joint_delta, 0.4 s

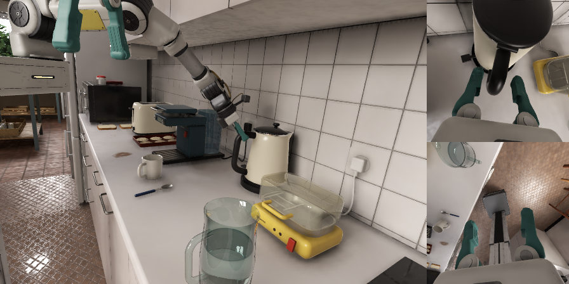R joints 46 50 73 94 130 -75 -144, 500 -148 412, 0 0 -100, 0 -100 0, 72. L joints 0 78 -42 72 -73 -27 107, 614 437 195, 57 22 -79, 37 -93 1, 46. Torso joints 952. Camera 701 -404 388, -21 94 -26, 97 24 7

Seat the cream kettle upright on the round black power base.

R499501500498500500500500 L433380484711597470350500
